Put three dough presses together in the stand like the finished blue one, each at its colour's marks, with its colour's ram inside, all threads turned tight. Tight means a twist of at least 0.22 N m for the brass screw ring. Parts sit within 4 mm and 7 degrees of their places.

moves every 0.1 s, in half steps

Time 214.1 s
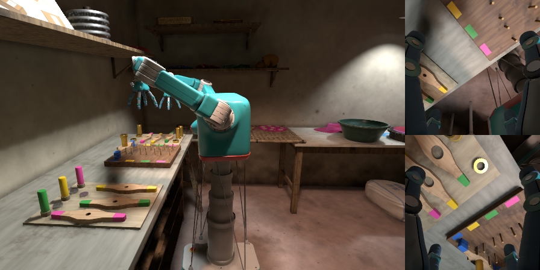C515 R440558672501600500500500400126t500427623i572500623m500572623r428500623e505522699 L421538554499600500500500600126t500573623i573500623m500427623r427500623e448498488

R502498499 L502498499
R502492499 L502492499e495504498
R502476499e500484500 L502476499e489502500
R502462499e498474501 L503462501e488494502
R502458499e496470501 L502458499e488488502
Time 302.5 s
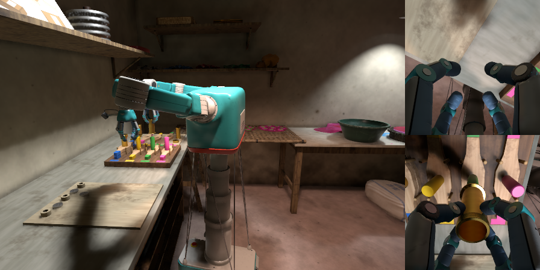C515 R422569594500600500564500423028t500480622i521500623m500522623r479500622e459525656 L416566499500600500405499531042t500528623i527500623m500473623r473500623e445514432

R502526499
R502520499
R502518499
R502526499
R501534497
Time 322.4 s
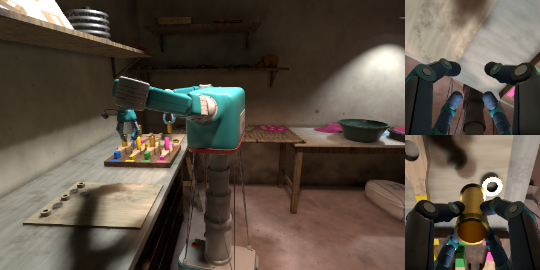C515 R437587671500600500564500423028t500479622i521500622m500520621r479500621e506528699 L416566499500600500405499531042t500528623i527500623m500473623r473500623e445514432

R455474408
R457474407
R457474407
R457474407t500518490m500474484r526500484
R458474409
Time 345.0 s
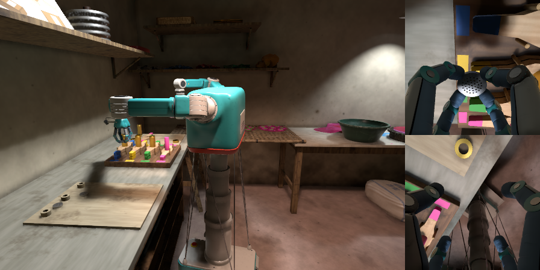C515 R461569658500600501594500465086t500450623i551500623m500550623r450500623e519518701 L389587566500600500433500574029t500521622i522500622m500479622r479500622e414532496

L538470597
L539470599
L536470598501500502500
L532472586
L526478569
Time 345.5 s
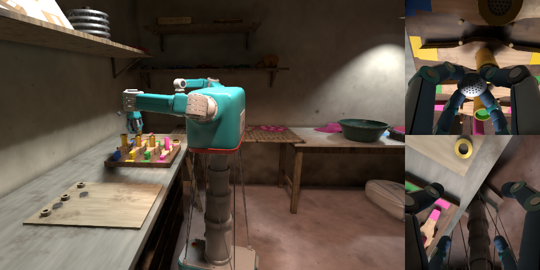C515 R461569658500600501594500465086t500450623i551500623m500550623r450500623e519518701 L398580592500600500433500574029t500521622i522500622m500479622r479500622e420529521

L518486545
L508492518
hold
hold
hold
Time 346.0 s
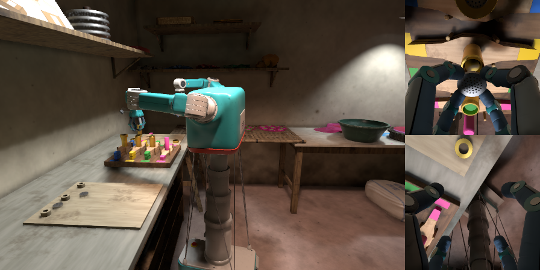C515 R461569657500600501594500466086t500450623i551500623m500550623r450500623e519518701 L400579595500600500433500574029t500521622i522500622m500479622r479500622e423528527

L502510499
L500522500499500503500
L500526500
L500520500
L502516499
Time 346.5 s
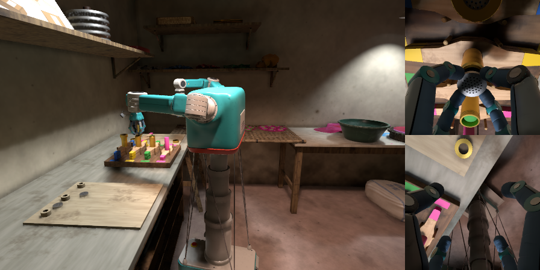C515 R461569658500600501594500465086t500450623i551500623m500550623r450500623e519518701 L399585596499600499433500574029t500521622i522500622m500479622r479500622e423530527

L502514499
L502514499
L502512499
L502506499
hold
hold
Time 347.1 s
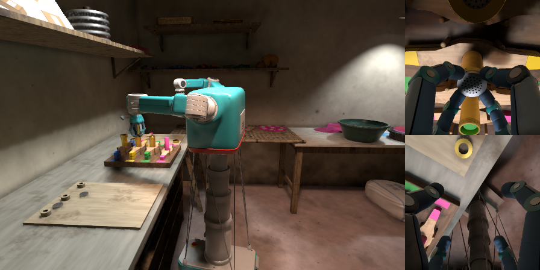C515 R462569658500600501594500465086t500450623i551500623m500550623r450500623e519518701 L399588596499600500433499574030t500521622i522500622m500478622r479500622e423532527

Lt500496498i493500497m500507497r507500497
Lt500501500i499500500m500501500r501500500
Lt500501500i501500500m500499500r499500500
Lt500502500i503500500m500497500r497500500
Lt500503500i504500500m500496500r496500500
Lt500505500i505500500m500495500r494500500
Lt500505501i504500501m500496501r495500501
Lm500497501r496500501
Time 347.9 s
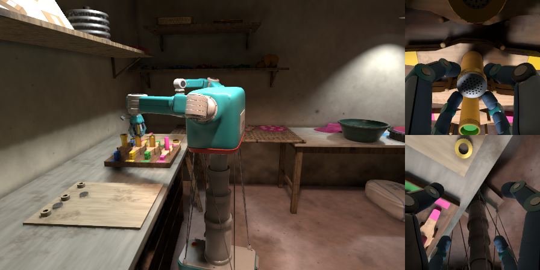C515 R461569658500600501594500465086t500450623i551500623m500550623r450500623e519518701 L399588596499600499433500574041t500527622i528500622m500473622r473500622e423533527

Lt500502501i502500501m500498501
hold
L501482496t500501500m500499500r499500500
L499456490499500498500m500499500
L492454465501496497500t500502500i502500500m500498500r498500500
L485480427501490497500m500498500r498500500
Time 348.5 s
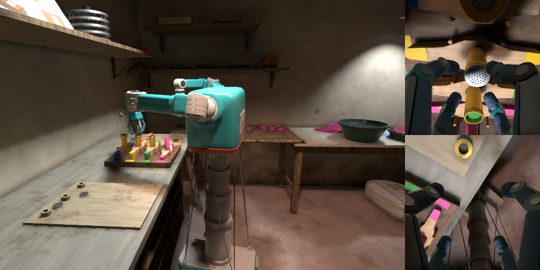C515 R462569658500600500594500465086t500450623i551500623m500550623r450500623e519518701 L398582592500600500432500574046t500530623i530500623m500470623r471500623e421529523

L478506402500488500500
L476516394500488500500
L478520395500488500500
L479522397500486500500
L478524395499486498500
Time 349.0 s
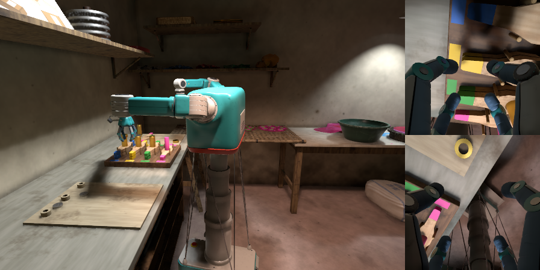C515 R462569658500600500594500465086t500450623i551500623m500550623r450500623e519518701 L392587564499600500424499565049t500531623i531500623m500469623r469500623e414531495

L476524396499488498500
L476522396500488500500
L479522397500488500500
L479522397500488500500
L476522396498488501500
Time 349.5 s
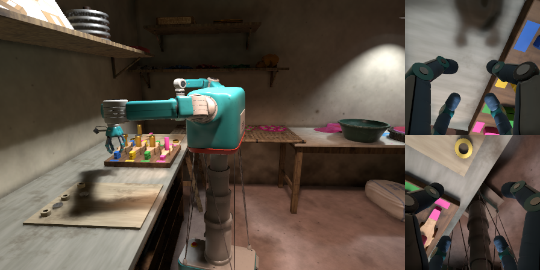C515 R461569658500600501594500465086t500450623i551500623m500550623r450500623e519518700 L385594535500600500417500555049t500531623i531500623m500469623r469500623e417534470

L476522396498488501500
L477522398500486500500
L476522396500486500500
L476522396500488500500
L477522398500488500500
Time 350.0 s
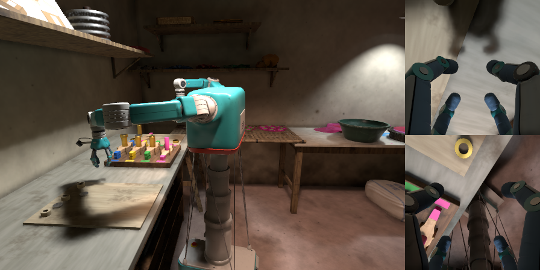C515 R461569657500600501594500465086t500450623i551500623m500550623r450500623e519518701 L378601506500600500410500545049t500531623i531500623m500469623r469500623e425535452

L477522398500488500500
L478524395500488500500e525500462
L476524396500488500500e526500465
L478518408498488501500e517502477
L485514427498490501500
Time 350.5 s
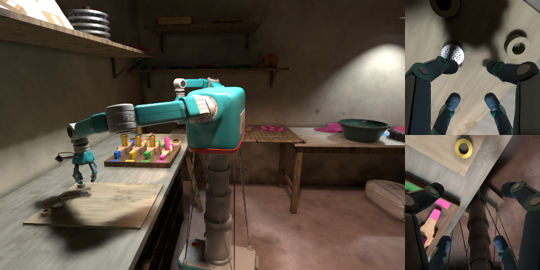C515 R461568657500600501594500465086t500450623i551500623m500550623r450500623e519517700 L372607479500600500406500534049t500531623i531500623m500469623r469500623e431535442

L492510452
L497504480500498500500
hold
hold
hold
hold
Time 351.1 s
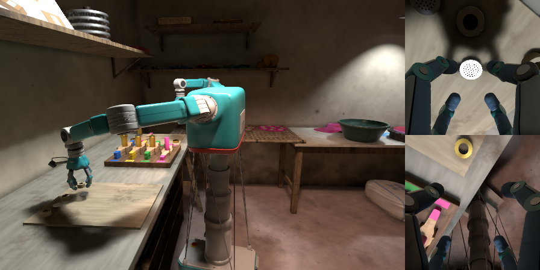C515 R462569658500600501594500465086t500450623i551500623m500550623r450500623e519517701 L371609472500600500405501531049t500531623i531500623m500469623r469500623e433536440

L504518501501500502500
L508538499
L508546497
L504540499
L502524499
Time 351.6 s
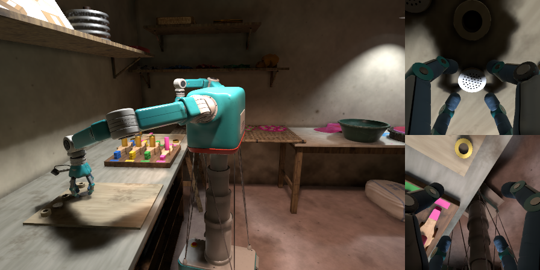C515 R461569657500600501594500466086t500450623i551500623m500550623r450500623e519517701 L372619472500600500405500531049t500531623i531500623m500469623r469500623e432540441

hold
hold
hold
Lt500495500i496500500m500504500r504500500
Li495500500m500505500r505500500
Lt500495500m500505500r505500500
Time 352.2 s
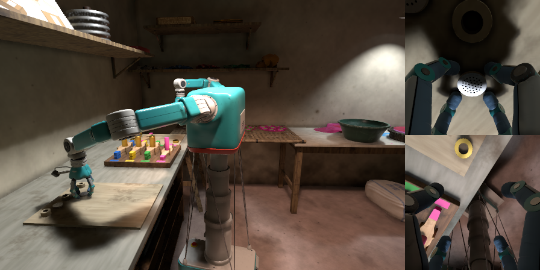C515 R462569658500600501594500465086t500450623i551500623m500550623r450500623e519517701 L372619472500600500405500531041t500527623i528500623m500472623r472500623e432541441

Lt500495500i495500500m500505500r505500500
Lt500496500i495500500m500505500r505500500
Lt500497499i496500499m500504499r504500499
Lt500493497i490500496m500510496r510500496
Lt500491496i488500495m500512495r512500495
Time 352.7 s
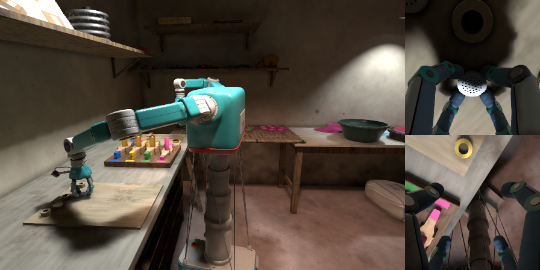C515 R461569658500600501594500465086t500450623i551500623m500550623r450500623e519517701 L372620472500600500405500531030t500522622i522500622m500478622r478500622e432541441

Lt500491496i488500495m500513495r512500495
Lt500490496i486500494m500515494r514500494
L500494500t500490496
L501472502i486500494r514500494
L505446509t500490496
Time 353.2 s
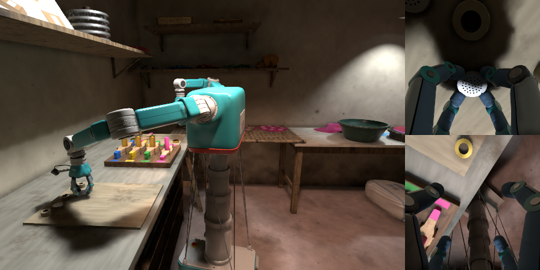C515 R461569657500600501594500465086t500450623i551500623m500550623r450500623e519517701 L372616473500600500405500531029t500521622i521500622m500479622r479500622e432540441

L516432533
L527430558
L534446579
L538464591
L542472596
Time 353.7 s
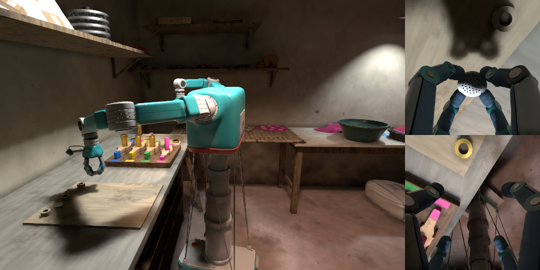C515 R461569657500600501594500465086t500450623i551500623m500550623r450500623e519517701 L380602492499600500405499531029t500521622i521500622m500479622r479500622e431533442

L542472596
L542474596e471492540
L540474596
L542472596
L542472596
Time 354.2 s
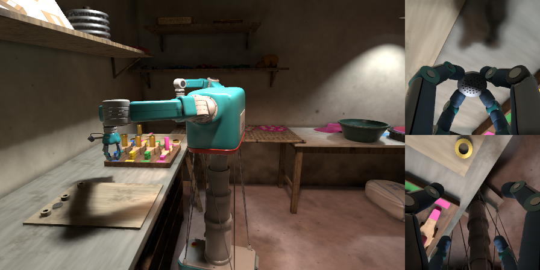C515 R461569658500600501594500466086t500450623i551500623m500550623r450500623e519518700 L391595519499600500405499531029t500521622i521500622m500479622r479500622e424532453

L542474596
L541474598
L540474596
L541474594
L541472594
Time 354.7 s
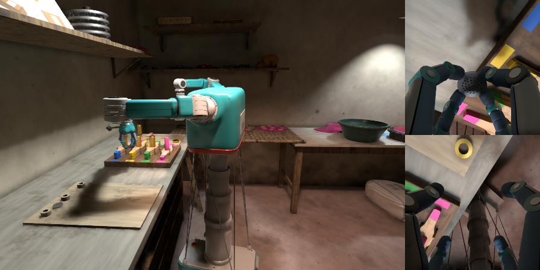C515 R461569658500600501594500465086t500450623i551500623m500550623r450500623e519518700 L402589546499600500405499531029t500521622i521500622m500479622r479500622e416532472

L542472596
L542474596
L542474596
L542472596
L542472596
